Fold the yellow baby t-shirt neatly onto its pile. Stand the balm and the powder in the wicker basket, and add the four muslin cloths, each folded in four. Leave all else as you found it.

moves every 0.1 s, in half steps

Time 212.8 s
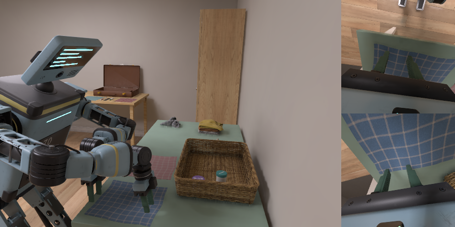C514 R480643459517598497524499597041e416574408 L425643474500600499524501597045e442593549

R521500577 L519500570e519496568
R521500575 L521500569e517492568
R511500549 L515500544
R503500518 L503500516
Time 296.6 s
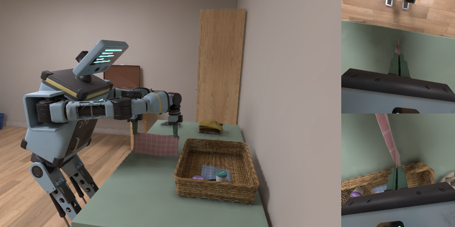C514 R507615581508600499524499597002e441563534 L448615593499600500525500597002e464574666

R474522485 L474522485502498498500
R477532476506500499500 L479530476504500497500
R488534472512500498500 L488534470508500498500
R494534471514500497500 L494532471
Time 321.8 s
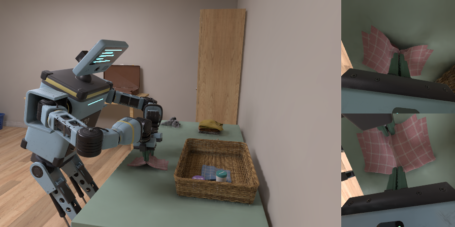C514 R469636552507597524598498481002e420583475 L473641575498598483598499481003e462588661

R504450499499500494500 L502454500499500494500
R504446499499500494500 L504446499499500494500
R504442501499500496500 L504440499501500494500
R504440501499500496500 L504438501501498494500
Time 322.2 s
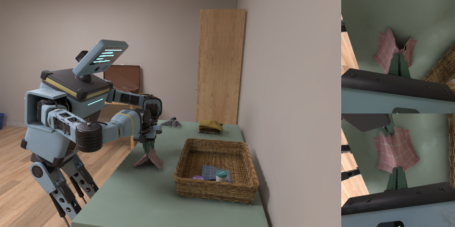C514 R470624552510597524598494480002e421578475 L474628575502598482598494481003e464583661

R504440499499500494500 L504440499e506462501
R504442499499502494500 L506442499499500496500
R506448499499502494500 L506446499499500494500
R508452498499500494500 L506452499498500492500
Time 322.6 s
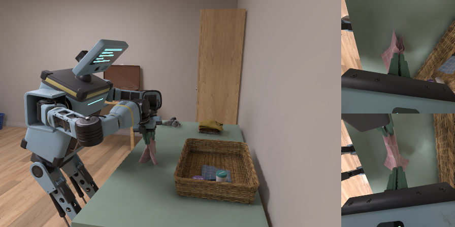C514 R471613552515596523597490480002e421572474 L475616575506598481598490482003e465576661

R510454498498500492500 L508454498498500492500
R510458500498500492500 L508458498499500494500
R506474501 L506474499
R502490500 L502492500500500498500
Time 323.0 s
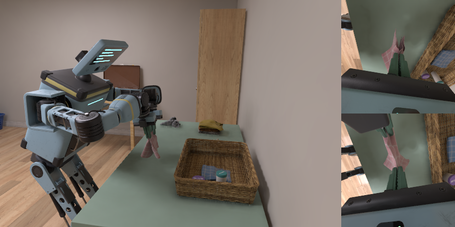C514 R472605552519596522597486480002e422568475 L476609575510598481597487482003e465571660

hold
L500500500
hold
hold
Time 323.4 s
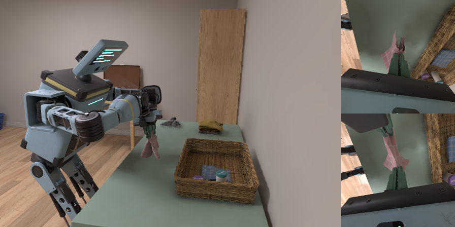C514 R472605552519596522597486480002e422568475 L476609575510598481597486482003e465571660

hold
hold
hold
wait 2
R507482503500502498500 L505482505494500499500
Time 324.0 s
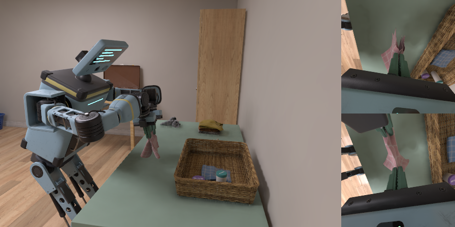C514 R472605552519596522597486480002e422568475 L476609575510598480597486482003e465571660

R514462507499502496500e508472509 L512462510487500498500
R515452511 L515452513485500497500
R515454511499500496500 L513456512485500499500
R516452507499500494500 L512456510485500499500
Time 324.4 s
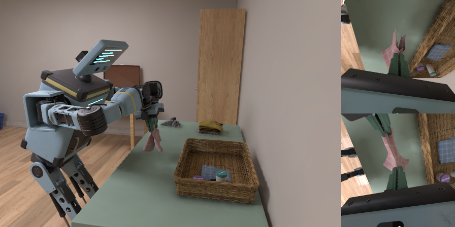C514 R475595554522595522596483479002e424562477 L479599577511595470597483484003e465570666

R516452507 L514454509485500499500e494486532
R514454509501502496500 L513454512485500497500
R512458510 L513458514485500497500
R509474504499500496500 L507474507
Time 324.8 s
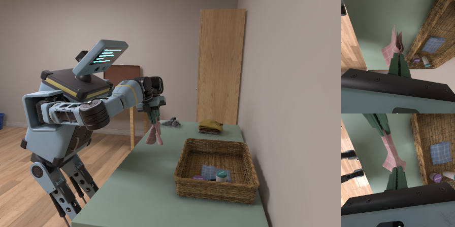C514 R478586556524595522596480478002e425557480 L482590580513591460597480486003e463567672

R504490499500500498500
L500500500
R500500498
hold
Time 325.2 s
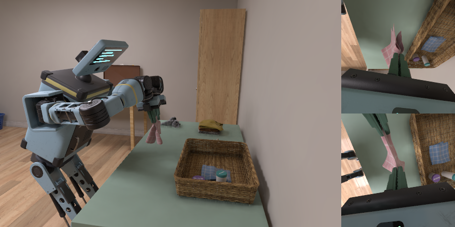C514 R478585556525594522596480478002e425556481 L482590580513591460597480485003e463567673

hold
hold
hold
hold
